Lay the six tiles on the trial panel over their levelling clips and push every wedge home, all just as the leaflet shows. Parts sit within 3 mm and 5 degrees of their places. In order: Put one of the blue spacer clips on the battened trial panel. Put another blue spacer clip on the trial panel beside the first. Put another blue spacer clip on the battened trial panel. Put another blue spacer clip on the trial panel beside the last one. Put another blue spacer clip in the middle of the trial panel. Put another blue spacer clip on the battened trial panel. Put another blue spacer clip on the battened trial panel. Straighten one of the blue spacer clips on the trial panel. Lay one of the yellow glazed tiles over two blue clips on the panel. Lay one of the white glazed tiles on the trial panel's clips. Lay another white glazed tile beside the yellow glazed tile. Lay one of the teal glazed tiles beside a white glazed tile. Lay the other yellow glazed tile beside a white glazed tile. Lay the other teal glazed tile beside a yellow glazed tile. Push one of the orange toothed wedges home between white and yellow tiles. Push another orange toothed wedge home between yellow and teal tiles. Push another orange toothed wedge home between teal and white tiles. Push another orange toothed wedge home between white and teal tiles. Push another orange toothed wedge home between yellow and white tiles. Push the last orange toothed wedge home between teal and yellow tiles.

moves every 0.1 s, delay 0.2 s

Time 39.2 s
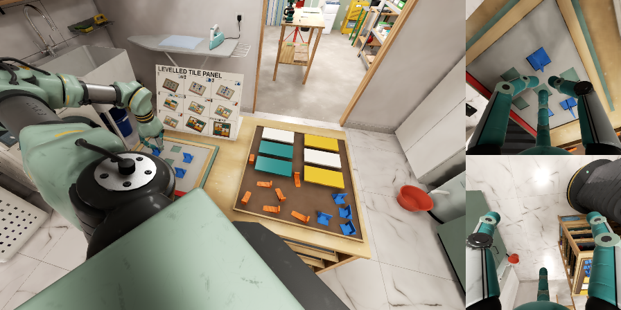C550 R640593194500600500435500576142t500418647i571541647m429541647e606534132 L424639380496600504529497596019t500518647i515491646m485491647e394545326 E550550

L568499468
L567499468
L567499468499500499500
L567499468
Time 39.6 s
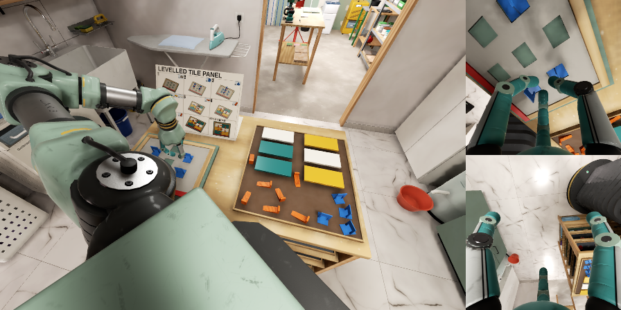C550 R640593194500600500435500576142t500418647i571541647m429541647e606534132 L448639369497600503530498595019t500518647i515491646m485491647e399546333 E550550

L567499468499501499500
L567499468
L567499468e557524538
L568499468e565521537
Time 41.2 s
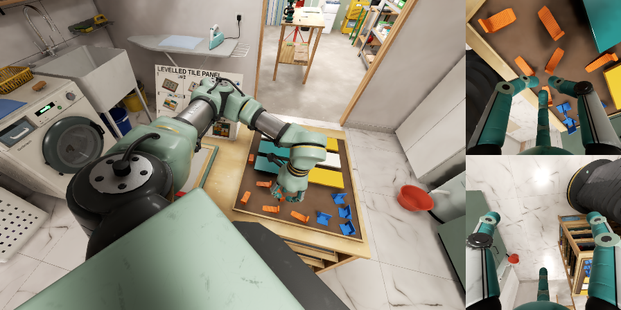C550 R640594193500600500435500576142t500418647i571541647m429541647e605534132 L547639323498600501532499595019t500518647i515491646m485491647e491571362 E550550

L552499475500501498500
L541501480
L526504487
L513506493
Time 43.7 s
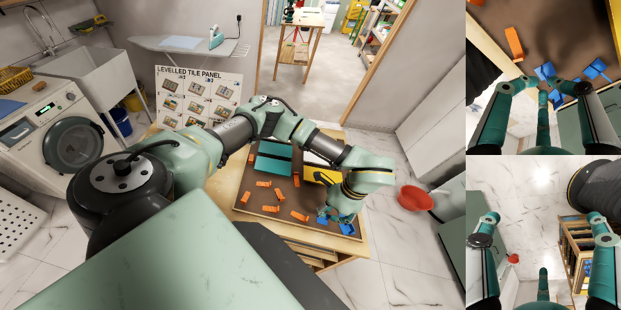C550 R639594194500600500435500576142t500418647i571541647m429541647e605534132 L578644310500600500534500594018t500517647i515492646m486491647e519576348 E550550

Lt500495500i496502500m505503500
Lt500495500i496502500m505503500
Lt500500499i496503500m501501499
Li496503500
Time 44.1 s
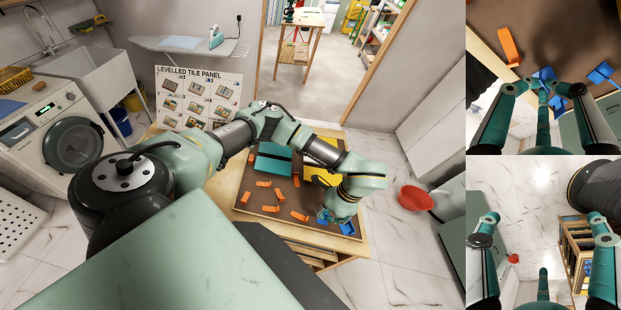C550 R639594193500600500435500576142t500418647i571541647m429541647e605534132 L578649310500600500534500594007t500511647i510494647m491494647e519579347 E550550

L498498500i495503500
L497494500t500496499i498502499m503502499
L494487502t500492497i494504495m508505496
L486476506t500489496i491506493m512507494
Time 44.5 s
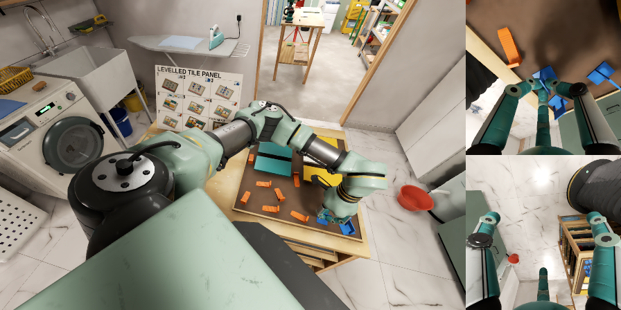C550 R639594194500600500435500576142t500418647i571541647m429541647e605534132 L578649310500600500534500594004t500512647i507495647m492495647e519579347 E550550

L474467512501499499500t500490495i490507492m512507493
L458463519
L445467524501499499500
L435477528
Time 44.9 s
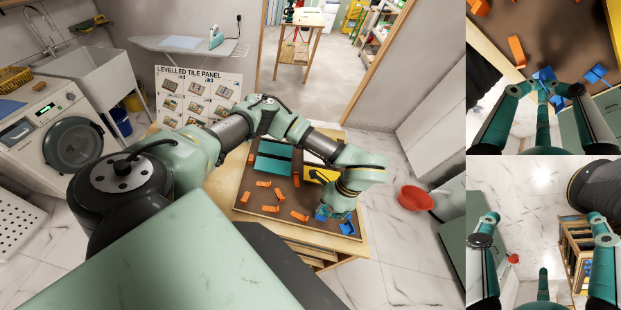C550 R639594194500600500435500576142t500418647i571541647m429541647e605534132 L575643312500600500534500594001t500510647i506496646m494495646e515574351 E550550

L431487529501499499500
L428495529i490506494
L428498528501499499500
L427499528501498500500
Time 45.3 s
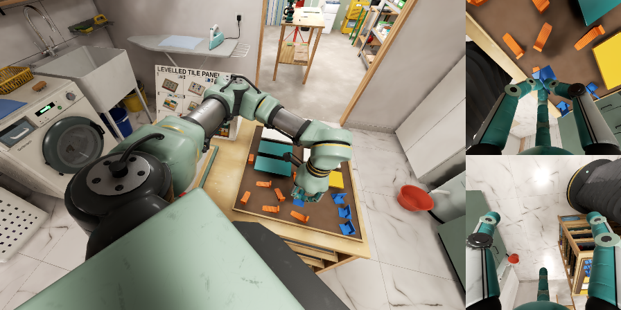C550 R639594193500600500435500576142t500418647i571541647m429541647e605534132 L553632322502600502533498594000t500510647i506496646m495496646e494568362 E550550

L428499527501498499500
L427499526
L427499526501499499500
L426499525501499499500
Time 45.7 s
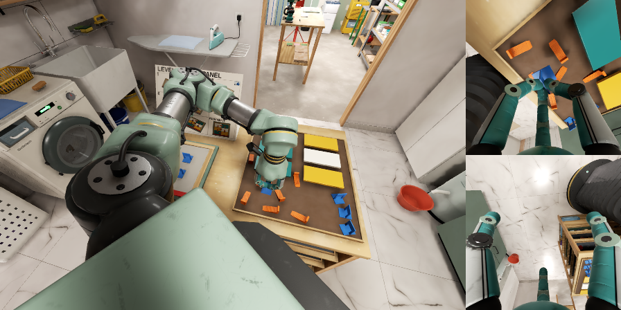C550 R640594193500600500435500576142t500418647i571541647m429541647e605534132 L530632331503600503531496595000t500510647i506496646m495496646e464565366 E550550

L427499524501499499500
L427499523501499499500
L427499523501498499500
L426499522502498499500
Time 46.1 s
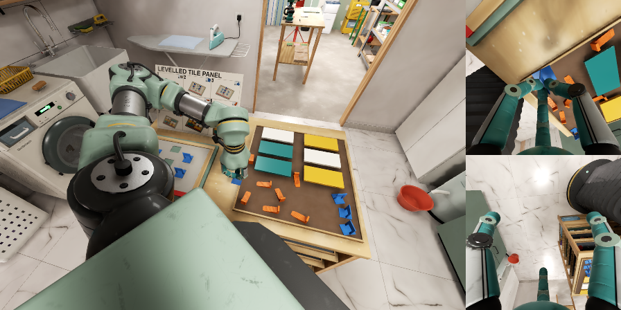C550 R640594193500600500435500576142t500418647i571541647m429541647e606534132 L501632341505600504530495595000t500510647i506496646m495496646e431560358 E550550

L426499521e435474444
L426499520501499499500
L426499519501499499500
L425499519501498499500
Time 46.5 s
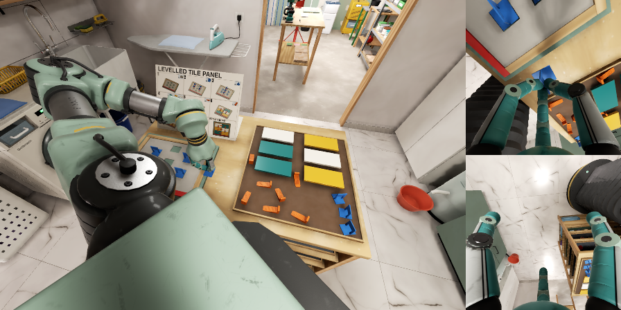C550 R640593193500600500435500576142t500418647i571541647m429541647e606534132 L477632348507600506528493596000t500510647i506496646m495496646e404549340 E550550

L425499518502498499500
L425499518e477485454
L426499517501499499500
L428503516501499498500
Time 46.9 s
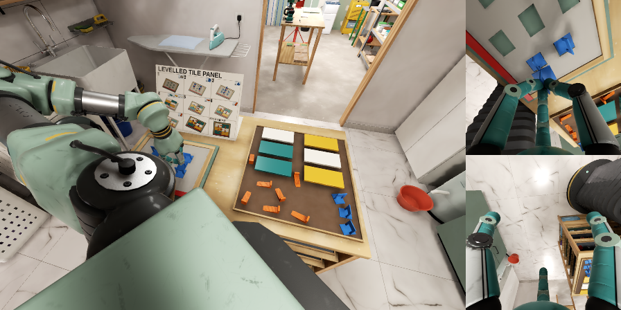C550 R640593194500600500435500576142t500418647i571541647m429541647e606534132 L447632357508599507526491596000t500510647i506496646m495496646e390541319 E550550

L433509514
L444518510502499499500e494510487
L458524508
L474524504
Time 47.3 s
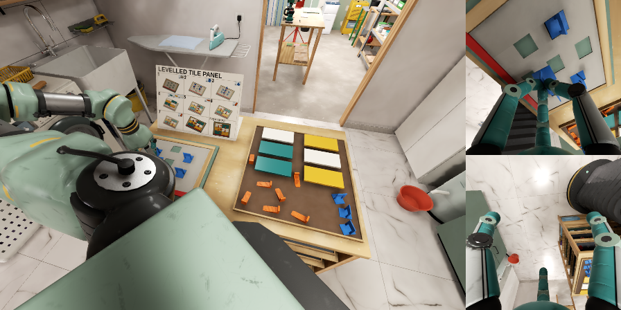C550 R640594194500600500435500576142t500418647i571541647m429541647e606534132 L424633362510599508524490596000t500510647i506496646m495496646e384538307 E550550

L487518502
L495509500
hold
hold
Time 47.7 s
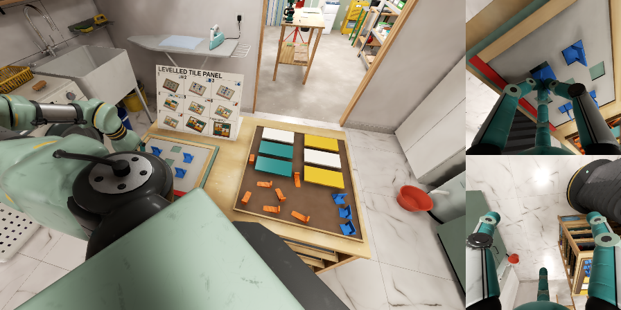C550 R640594194500600500435500576142t500418647i571541647m429541647e606534132 L410642365511599509524488597000t500510647i506496646m495496646e384543306 E550550

hold
hold
hold
hold
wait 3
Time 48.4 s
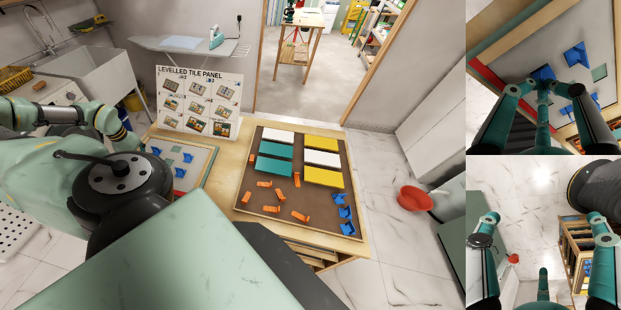C550 R640594194500600500435500576142t500418647i571541647m429541647e606534132 L409643365510599510524488596000t500510647i506496646m495496646e384543306 E550550

hold
L500499498
L501500498
hold
L500499499
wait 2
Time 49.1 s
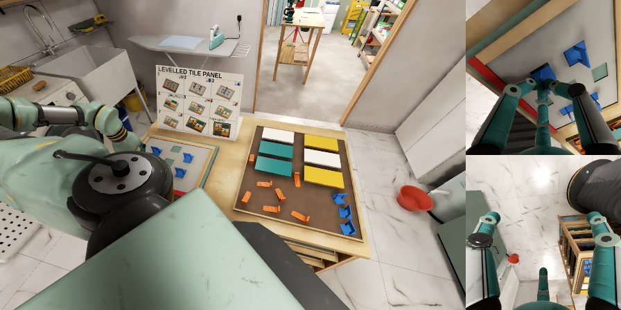C550 R640594194500600500435500576142t500418647i571541647m429541647e606534132 L409644365510599509524488596000t500510647i506496646m495496646e384543306 E550550

L500502499500498500500
L501504500500496500500
L501505500
hold
L496501497
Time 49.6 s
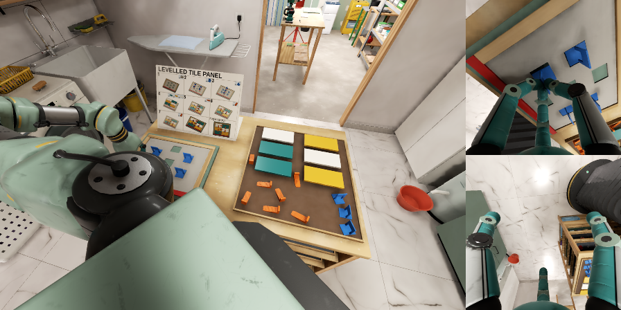C550 R640594194500600500435500576142t500418647i571541647m429541647e606534132 L409644365510599510522488597000t500510647i506496646m495496646e384544307 E550550

L495500496499500501500
L496500497498500503500
L500501499497500506500
L502502501496500508500
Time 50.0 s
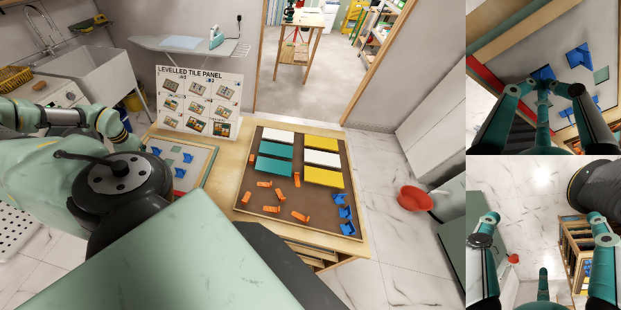C550 R640594194500600500435500576142t500418647i571541647m429541647e606534132 L409645364510599510520489597000t500510647i506496646m495496646e384544306 E550550

L503503502495500508500t500493497i493505496m507505496
L503502501t500497499i497501499m502502499
L503502499t500501500i500499500m499499500
L502501499499500501500t500502500i502499500m498499500
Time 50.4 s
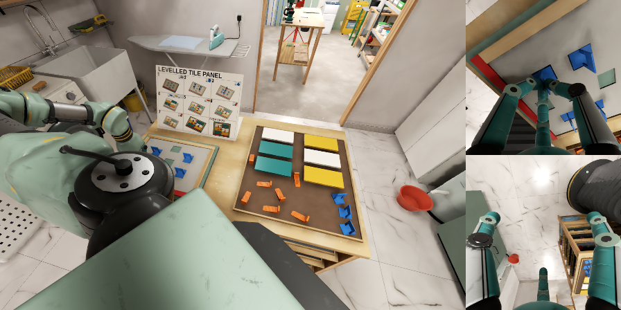C550 R640594194500600500435500576142t500418647i571541647m429541647e606534132 L409646365501600505521495598000t500510647i506496646m495496646e386542312 E550550

Lt500503500i503498500m497498500
Lt500504500i503498500m496498500
Lt500506499i506497500m493497500
Lt500504499
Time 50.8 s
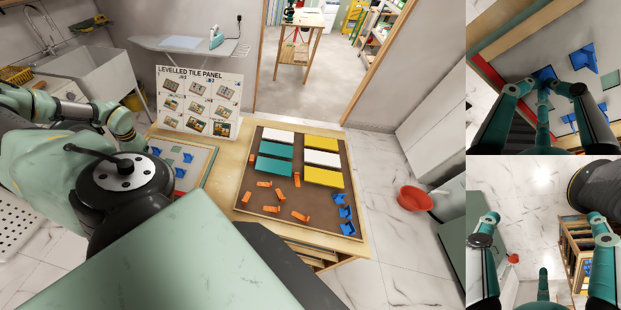C550 R640594194500600500435500576142t500418647i571541647m429541647e606534132 L410646365499600503521498598005t500512647i508495646m493494646e387542315 E550550

Lt500502500m495498501
L500498499i503499500
L501495499
L504490498m499500500
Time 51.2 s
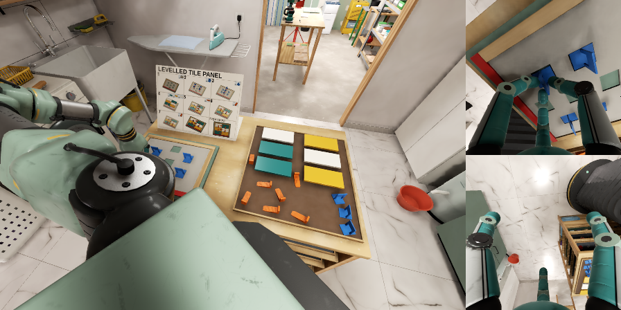C550 R640594194500600500435500576142t500418647i571541647m429541647e606534132 L410646365499600503521498598017t500518646i514492646m487492646e387542315 E550550

L513484496500499500500
L524481494e499496497
L540484492500498500500e502499504
L553490489500498499500
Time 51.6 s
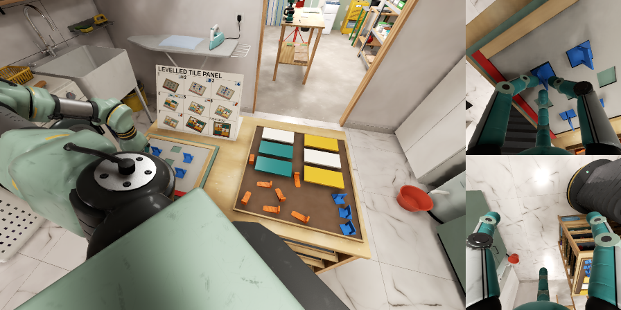C550 R640594194500600500435500576142t500418647i571541647m429541647e606534132 L412644364499600503521498598019t500518647i515492646m485491647e387541314 E550550

L564496487500497499500
L570498486500497499500
L572499486500497500500
L572499485499497500500
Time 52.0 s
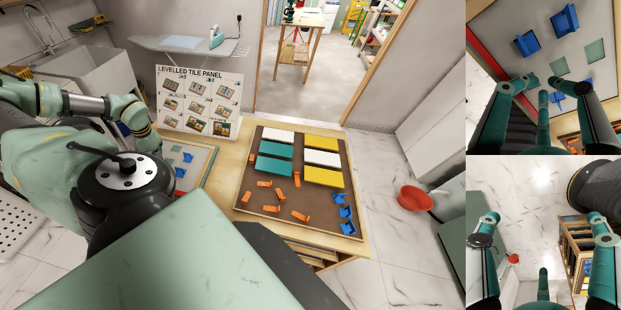C550 R640593194500600500435500576142t500418647i571541647m429541647e606533133 L430639361499600503518497598019t500518647i515492646m485491647e389541318 E550550

L572499485499497500500
L572499485499496499500
L573499485500496499500
L572499485
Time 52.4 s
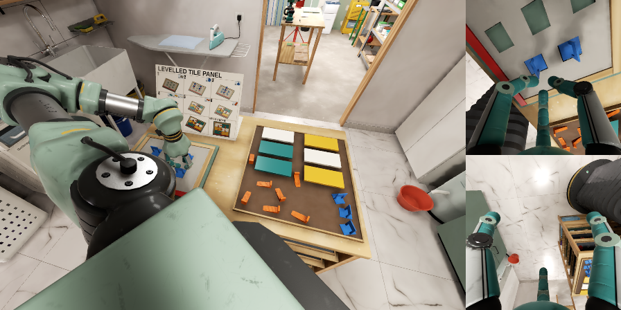C550 R640593194500600500435500576142t500418647i571541647m429541647e606533132 L453639357499600502515498599019t500518647i515492646m485491647e399547333 E550550

L572499485500497500500
L572499486500497500500e567522542
L572499486499496499500e573520536
L572499486500497499500e577515531
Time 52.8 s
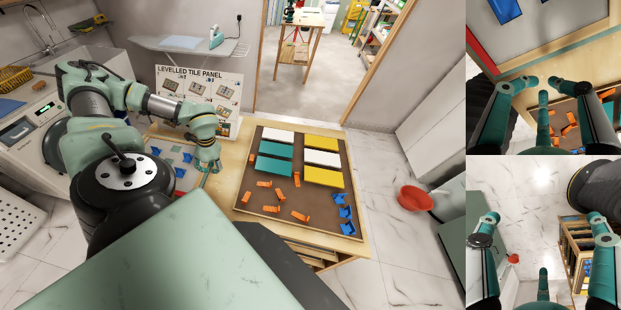C550 R640593193500600500435500576142t500418647i571541647m429541647e606534132 L483639351499600502510498599019t500518647i515492646m485491647e417556350 E550550

L572499485499497499500
L572499485500497500500
L572498485500497500500
L572499485500497499500
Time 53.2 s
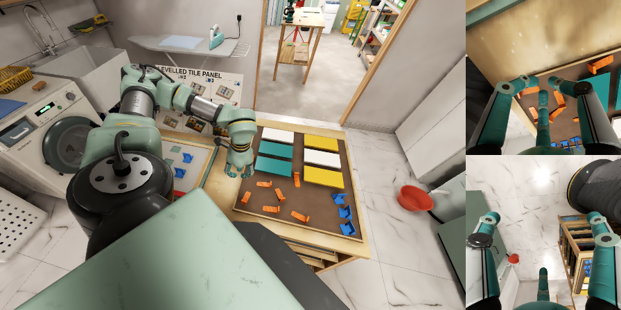C550 R640594193500600500435500576142t500418647i571541647m429541647e606534132 L510639346499600502506498600019t500518647i515492646m485491647e444562363 E550550

L572499486500497499500
L571499486500497499500
L572498486500497499500
L571499485500497499500
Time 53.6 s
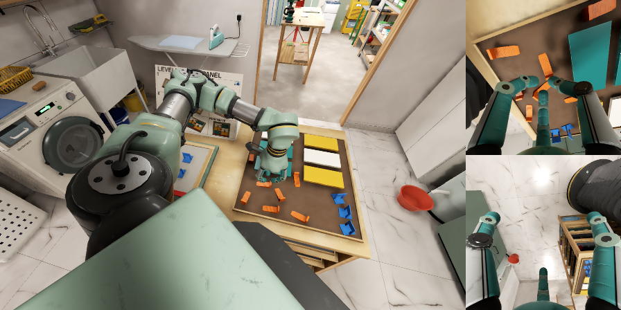C550 R640594193500600500435500576142t500418647i571541647m429541647e605534132 L533639342499600501502499600019t500518647i515492646m485491647e472567365 E550550

L571499486500496499500
L571499486500497499500
L571498486500497499500
L569499486500497499500
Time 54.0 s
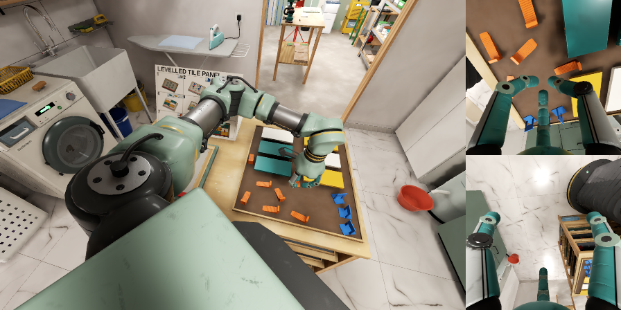C550 R640594193500600500435500576142t500418647i571541647m429541647e605534132 L563640336499600501498499600019t500518647i515492646m485491647e498569360 E550550

L561500488500497499500
L550502490500498499500
L535504493500498499500
L522505496
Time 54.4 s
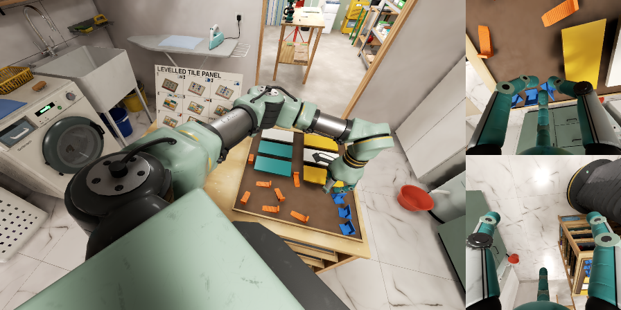C550 R639594193500600500435500576142t500418647i571541647m429541647e605534132 L589640331499600500494500600019t500518647i515492646m485491647e521570348 E550550

L510504499
hold
hold
L498499500
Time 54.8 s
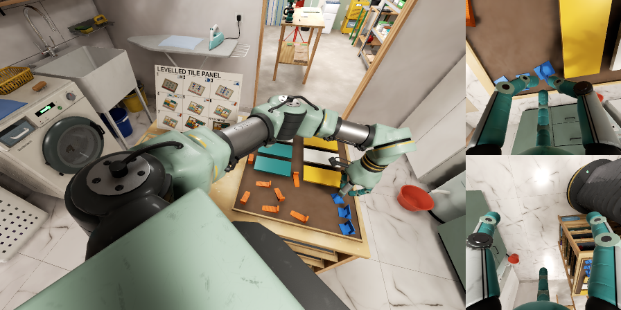C550 R639594194500600500435500576142t500418647i571541647m429541647e604534132 L599642329499600500492500600019t500518647i515492646m485491647e530571340 E550550

hold
hold
hold
hold
hold
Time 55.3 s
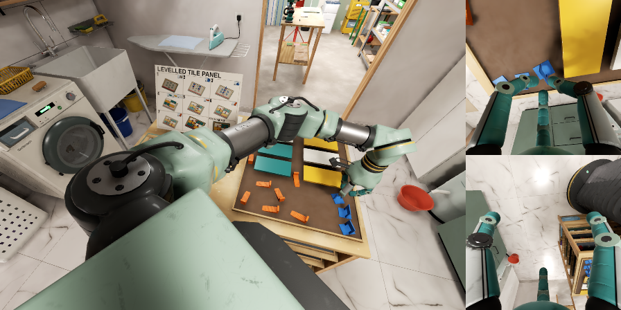C550 R639594193500600500435500576142t500418647i571541647m429541647e605534132 L599642329500600500492500600019t500518647i515492646m485491647e530571340 E550550

L497498501
hold
hold
L498499500
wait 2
L497507499
L497515499500501500500t500495500i497501500m504502500
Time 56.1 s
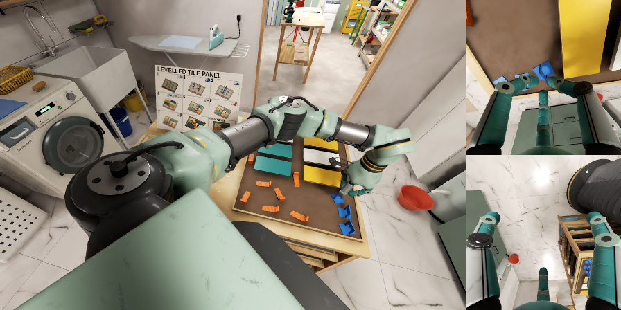C550 R639594193500600500435500576142t500418647i571541647m429541647e605534132 L599642330500600500492500600019t500518647i515492646m485491647e530571340 E550550

L497519499i496502500
L499515500t500494500m504503500
L498508500t500494500i496502500m505503500
Lt500494500i496502500
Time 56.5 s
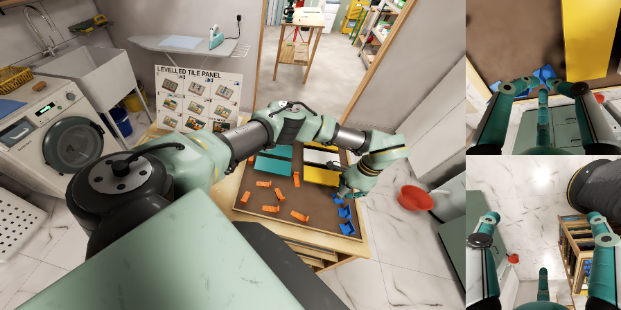C550 R639594193500600500435500576142t500418647i571541647m429541647e605534132 L599647329500600500493500600012t500513647i513493646m488493647e530574339 E550550

Lt500498500i496502500m505503500
Lt500500499i496503500m500500499
Li495503500
Li495504499m499500499
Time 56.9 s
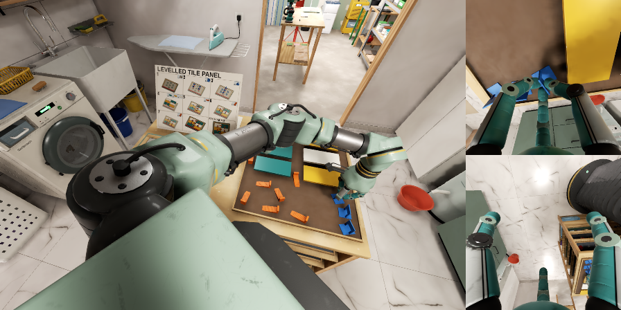C550 R639594193500600500435500576142t500418647i571541647m429541647e605534132 L599649329500600500493500600006t500510648i510493647m491494648e530575339 E550550

L497494500t500497499i498502499m503502499
L494488501500499500500t500493497i495504496m507505497
L485476503500497499500t500489495i492506493m511507494
L474468506500494499500i490507493m510507494
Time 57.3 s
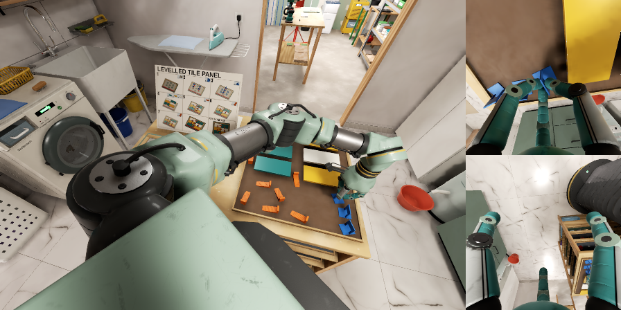C550 R639594193500600500435500576142t500418647i571541647m429541647e605534132 L598648329500600500493500600004t500511647i507495647m491494647e530575339 E550550

L458464510500491499500t500490495
L445466514500489500500i491507494
L434475516500487500500
L429485517500485499500
